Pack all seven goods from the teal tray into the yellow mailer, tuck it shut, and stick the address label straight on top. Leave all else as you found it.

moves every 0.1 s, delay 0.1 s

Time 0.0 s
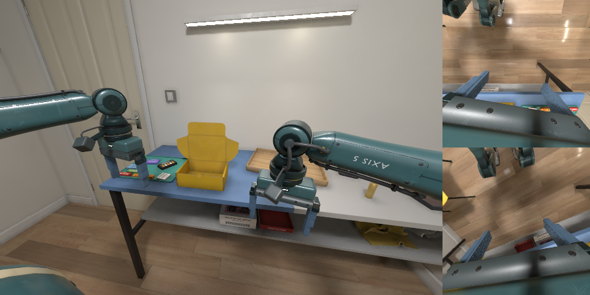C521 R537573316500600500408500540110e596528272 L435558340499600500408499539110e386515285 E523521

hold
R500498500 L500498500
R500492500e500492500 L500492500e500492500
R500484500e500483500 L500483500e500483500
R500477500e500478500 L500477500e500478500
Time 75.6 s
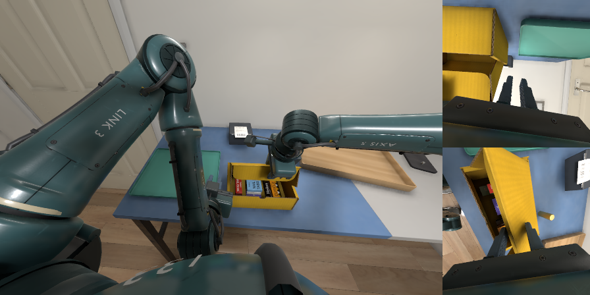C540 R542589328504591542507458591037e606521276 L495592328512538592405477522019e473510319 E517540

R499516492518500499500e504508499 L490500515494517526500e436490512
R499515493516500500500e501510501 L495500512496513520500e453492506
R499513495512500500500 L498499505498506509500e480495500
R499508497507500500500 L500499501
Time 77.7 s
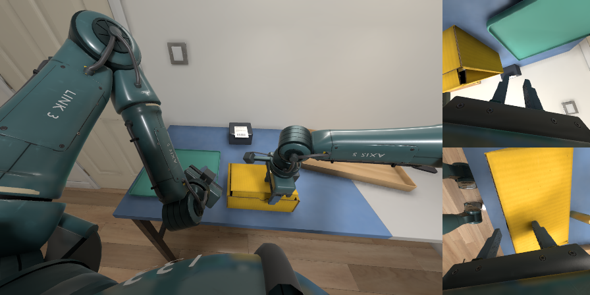C540 R541601317501599510508490599065e604526278 L492591332516548586421455540030e454506321 E517540

R500513496496500500500
R500511498498500500500
R500508499
hold
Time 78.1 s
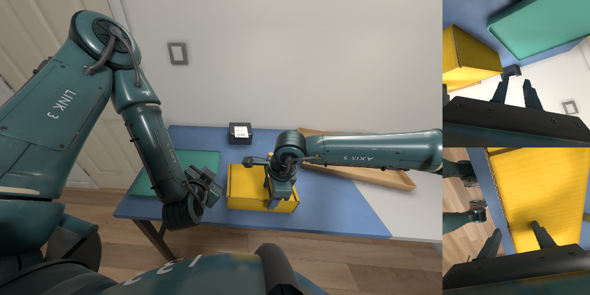C540 R541604316501600507508493599064e603528279 L492591332516548586421455540030e454506322 E517540

R501505499
hold
hold
R500491500e499492499 L505496510499502505500e491494498
R503478502499500500500 L511492521499505510500e482489496
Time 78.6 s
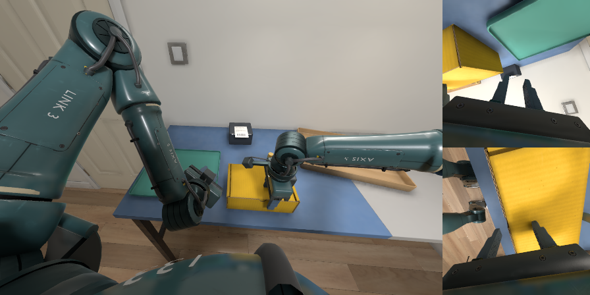C540 R541604316501600507508493599064e603527279 L492591332516549586421454541030e453505321 E517540

R517475509499500500500 L517488532499508515500e475488496
R533481515498500500460 L522486540498511520530e475492496
R543488520498500500460 L525489544497513522500e482500499
R547493522498500500460 L525496545497513523500e492509504
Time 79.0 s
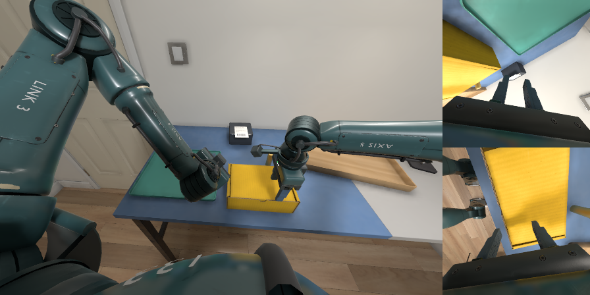C540 R553594322500600505508495600054e609523273 L502586350513556582445435553040e443502320 E517540

R548495522498501500460 L525504546497513524500e503518509
R547496522498501500460 L525510545497513523500e510525511
R546496521498500500464 L526512544498512521500e514531512
R544495520498500500500 L527512544499511518500e519533511
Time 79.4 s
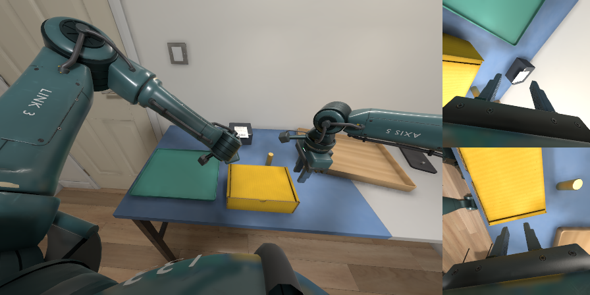C540 R574592331500600501508499600018e614525268 L513589370507563577480425563060e447513324 E517540

R536495517498500499500 L528511544499508515500e528527507
R525498512 L527509541500506512500e534519502
R512499506 L523506532501505508500
R504499501500500500500 L517503522501503504500
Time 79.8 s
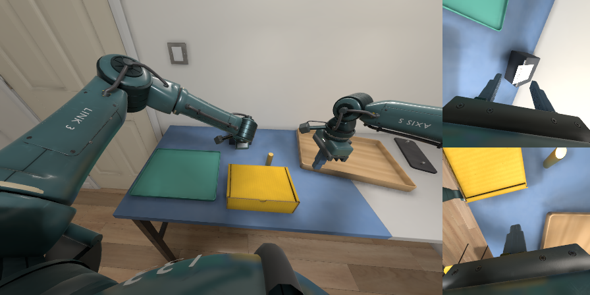C540 R585591336500600499508501600000e614525268 L523592386503565576499424565060e459522326 E517540

L509502511501501502500e509510500
Le502507501
hold
hold
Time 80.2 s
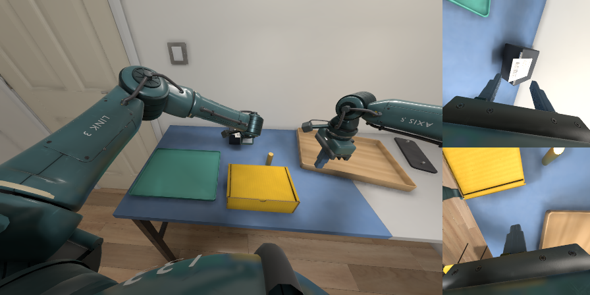C540 R586591336500600499508501600000e615525268 L527593391502564576502423564060e462525326 E517540

hold
hold
hold
L500504508
L500508516
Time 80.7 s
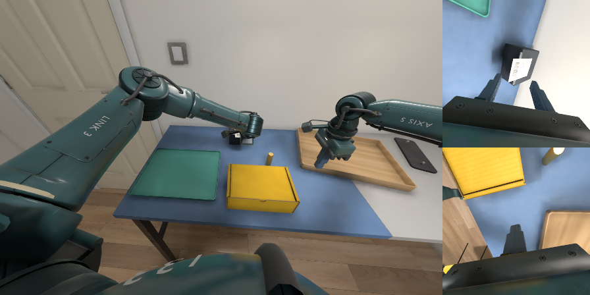C540 R586591336500600500508500600000e615525268 L526593392502564577502423564060e462526326 E517540

L500512519
L500512518
L500512515
L500510512
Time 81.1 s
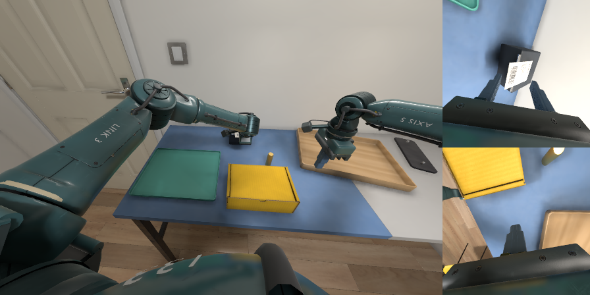C540 R586591336500600499508501600000e615525268 L526599400502564576502424564060e465532326 E517540

L500506507
hold
hold
L500499500500500500460
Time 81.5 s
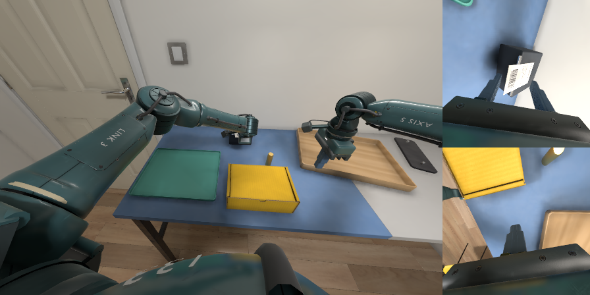C540 R586591336500600499508501600000e615525268 L527600401502564576502424564060e466534326 E517540

L500500501500500500460
L500500501500500500460
L500500500500500500460
L500500500500500500460
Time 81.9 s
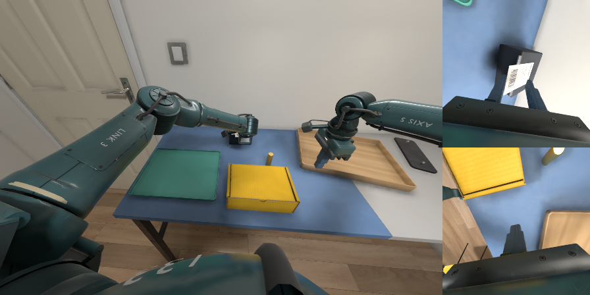C540 R586591336500600499508501600000e615525268 L527600402502564576502424564031e466534326 E517540

L500500500
hold
hold
hold
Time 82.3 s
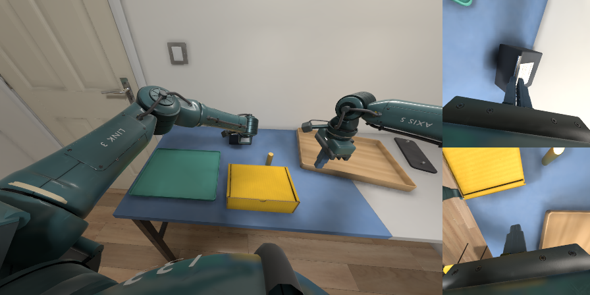C540 R586591336500600499508501600000e615525268 L527600402502564576502424564000e466534326 E517540

hold
hold
hold
L500491501
L500481502500500499500
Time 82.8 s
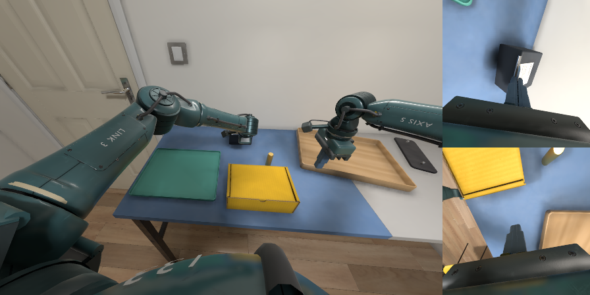C540 R586591336500600499508501600000e614525268 L527599401502565576502424565000e466533326 E517540

R500500500 L500471504501499499500e497483499
L500471503e497482498
L501469499e496480498
L501470493
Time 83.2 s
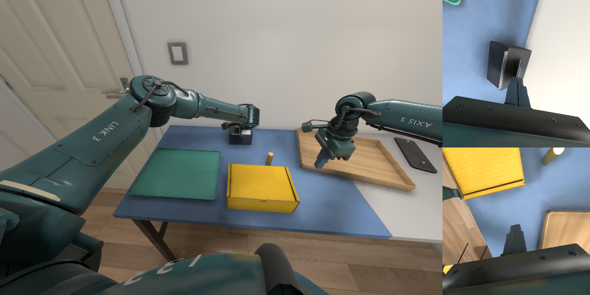C540 R586591336500600499508501600000e614525268 L527586402502564577501423564000e464525325 E517540

L503481476500501500500
L505493460
L506500452500501500500
L506502451500501500500e498486497
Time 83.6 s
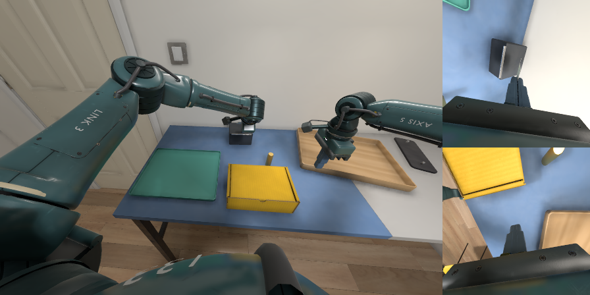C540 R586591336500600499508501600000e614526268 L529581387503564577502423564000e460518325 E517540

L506503450500501500500e502486496
L507503449e505490496
L506504449499501500500e507493496
L506503449e510494496
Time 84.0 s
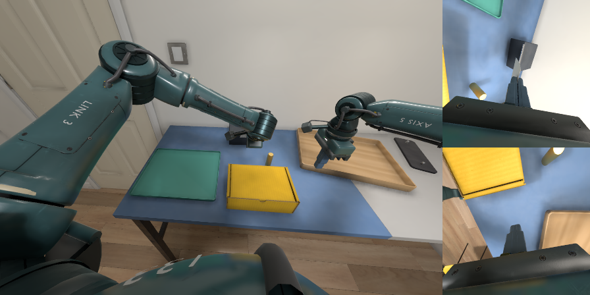C540 R586591336500600499508501600000e614525268 L531582365505564577503423564000e461513323 E517540

L507503450500501500500e515495495
L507504449
L506503450500501501500
L506502453
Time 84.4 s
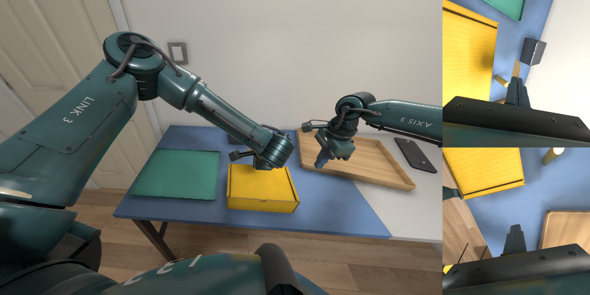C540 R586591336500600499508501600000e614525268 L534583346506564577504423564000e468511321 E517540

L505502463499501500500
L503502475e513499495
L501501488
L500501496
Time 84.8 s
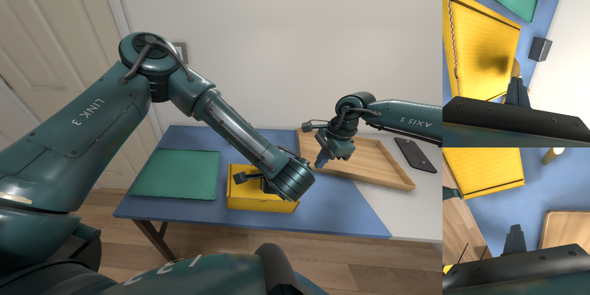C540 R586591336500600500508500600000e614526268 L535584331507564576505423564000e474511319 E517540

hold
hold
hold
R489501501 L500506498
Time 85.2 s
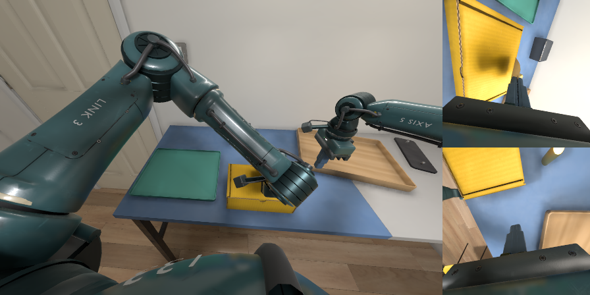C540 R586591336500600499508501600000e614526268 L535584331507564576505423564000e474511319 E517540

R477503501 L500513495500500501500
R465504502 L500518494
R456505503 L500520493
R451505503 L499520493
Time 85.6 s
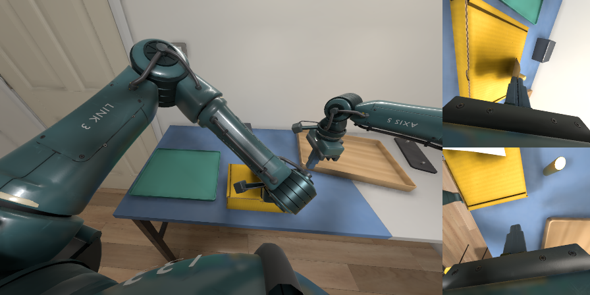C540 R571593337500600499508501600000e609526274 L535591329506564576506423564000e477516319 E517540

R450505503 L499519493
R450505503 L500517493
R451506503 L500513494
R454508503e471502517 L499508496
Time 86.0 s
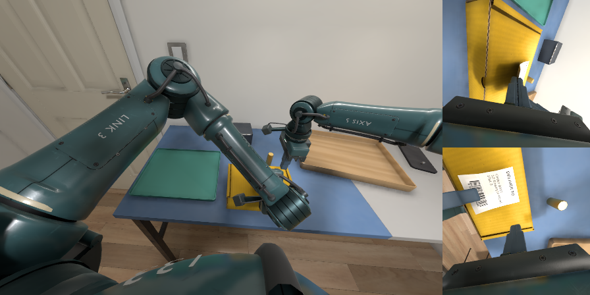C540 R552595338500600499508501600000e597527283 L535598326506564576506423564000e481521319 E517540

R460510502e473501514
R474515501e481506510
R487518501
R496516501
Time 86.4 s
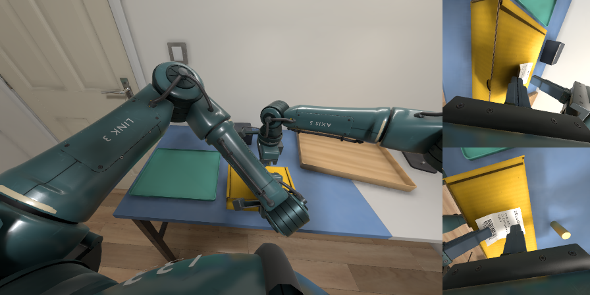C540 R537601340500600499508501600000e588530288 L535599325506564576506423564000e481522319 E517540

R500511500
R501506500
hold
hold
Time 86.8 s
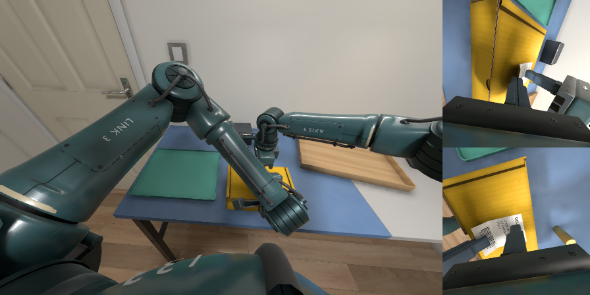C540 R537603340500600500508500600000e588531288 L535599326507564577505423564000e481522319 E517540

L501500500500500500516
hold
hold
hold
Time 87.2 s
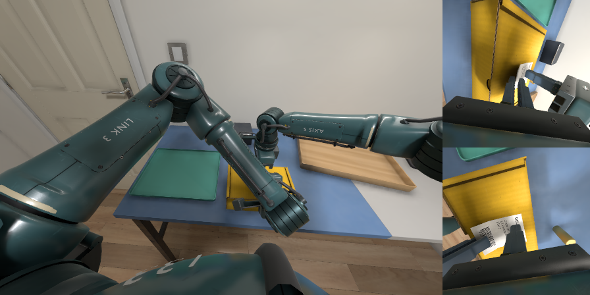C540 R537603340500600500508500600000e588531288 L535599325507564577505423564016e481522319 E517540

L499499495499499501500e503497498
L498497486498499501500e506496496
R501501499 L492493480496500500540
R501491498 L480488480494500500540
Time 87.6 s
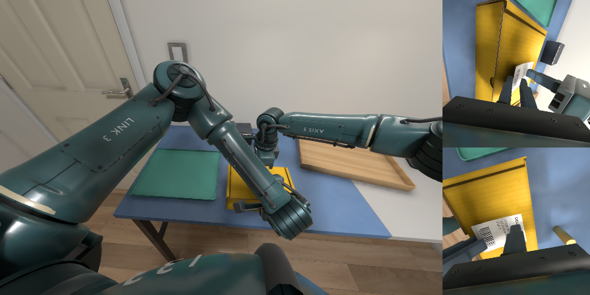C540 R537603340500600500508500600000e588531288 L533598320506566574506425566018e481520318 E517540

R500488490 L468485488492500501540
R498495478 L460483497491500501533
R498507477 L457482507491500501500
R500513488 L457483516492500501500e436481505
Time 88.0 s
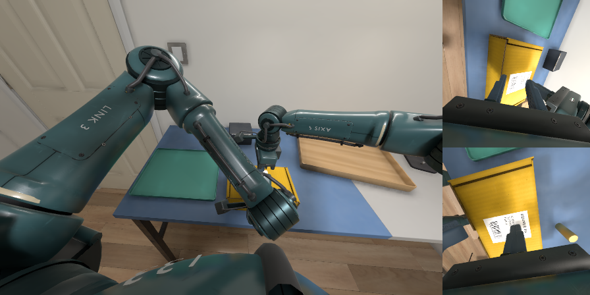C540 R536601333500600500508500600000e592528286 L517590318505575565507434575054e462513323 E517540

R500511497 L459483521492499501500e433484500
R500505500 L461483524492499501500e432488494
R500499500 L462484526493500500500e433492488
R500490498 L463485526493500500500
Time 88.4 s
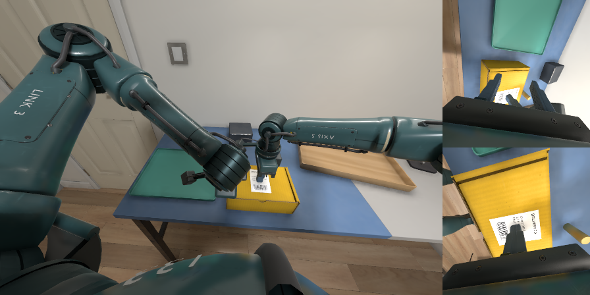C540 R537603332500600500508500600000e592529286 L500583328505583556507444582060e432507321 E517540

R499488490 L468486522494500501500
R498496478 L475489516496500501500
R499507477 L485493510
R500513488
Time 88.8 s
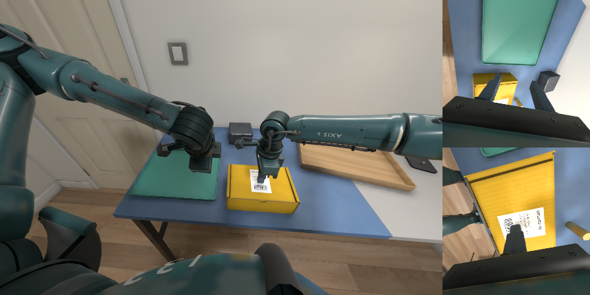C540 R536601324500600500508500600000e595527284 L488578335504586550507450586060e415508315 E517540

R500511498 L499500501
R500505501
R500498501
R500489501 L500501501499500500500
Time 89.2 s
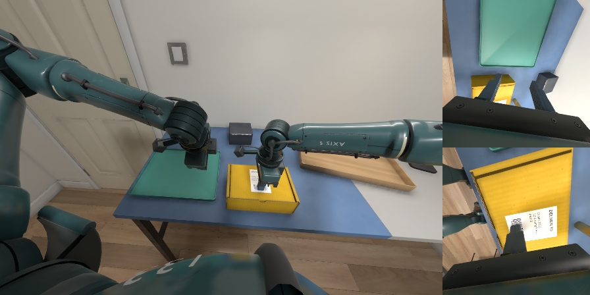C540 R536603324500600500508500600000e595528284 L488578335504586550507450586060e415508315 E517540

R505475500500500500540
R513464498500500500540
R525467497500500500540
R538478495500500500540e528487477
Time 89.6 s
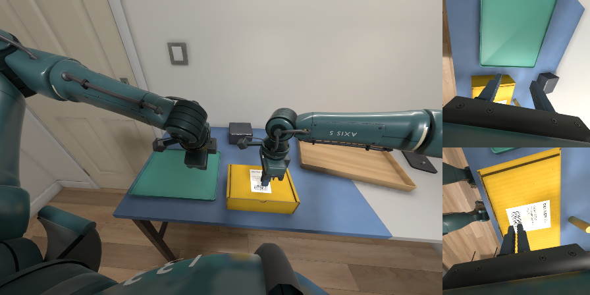C540 R540592323500600500508500600015e601522280 L488578336504587550507450586060e414509315 E517540

R546486494500500500540e531491473
R548488494
R548488494
R547488494
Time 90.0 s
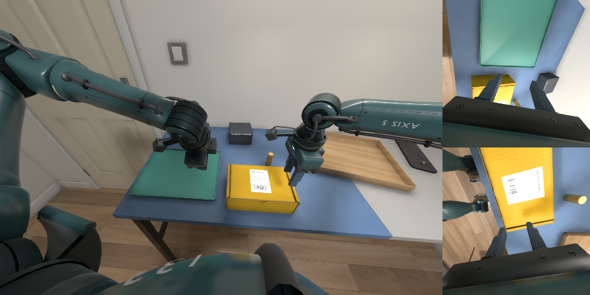C540 R560585320500600500508500600051e614519267 L488578336504587550507450586060e414509315 E517540

R547489494
R547489494
R540490495
R530493496
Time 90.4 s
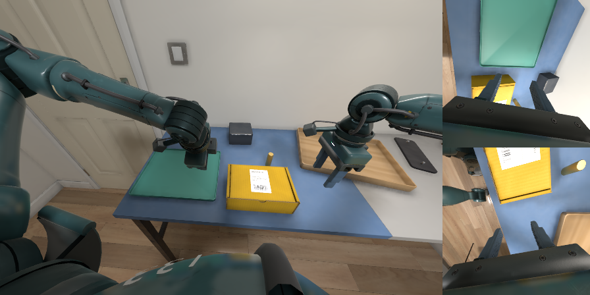C540 R580580317500600500508500600060e623520255 L488578336504587550507450586060e414509315 E517540

R518496498e505497490 L500500500
R507498499
hold
hold
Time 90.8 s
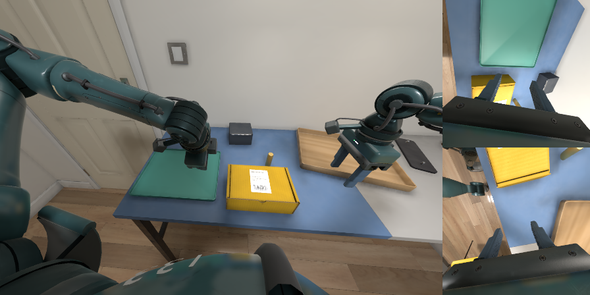C540 R587579316500600500508500600060e624520252 L488578336504587550507450586060e415509315 E517540

hold
hold
hold
hold
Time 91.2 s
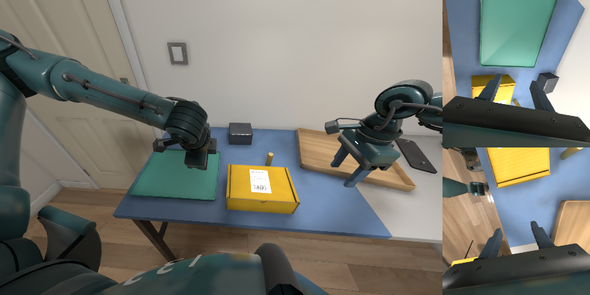C540 R586579316500600500508500600060e624520252 L488578336504587550507450586060e415509315 E517540

hold
hold
hold
hold
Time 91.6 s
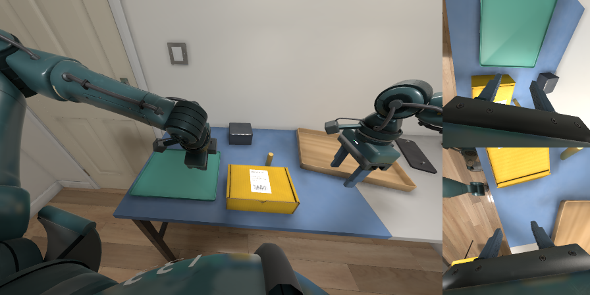C540 R586579316500600500508500600060e624520252 L488578336504587550507450586060e415509315 E517540

done
